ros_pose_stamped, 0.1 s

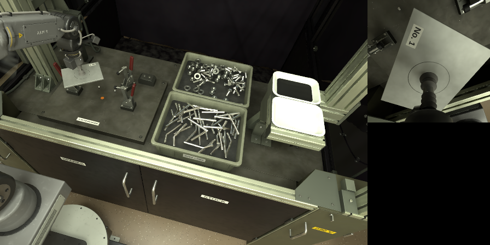R 538 -27 909, 0 0 -100, -24 -97 0, 0. Base. Camera -28 -513 1553, 58 8 -81, 23 -97 7
pose: {position: {x: 0.5382, y: -0.0274, z: 0.9093}, orientation: {x: 0.993, y: -0.119, z: -0.001, w: 0.002}}
gripper: {position: 0.0000}
base: {forward: 0.0000, left: 0.0000, turn_left: 0.000}

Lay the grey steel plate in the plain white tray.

pose: {position: {x: 0.5344, y: -0.0623, z: 0.9503}, orientation: {x: 0.985, y: -0.175, z: -0.001, w: 0.002}}
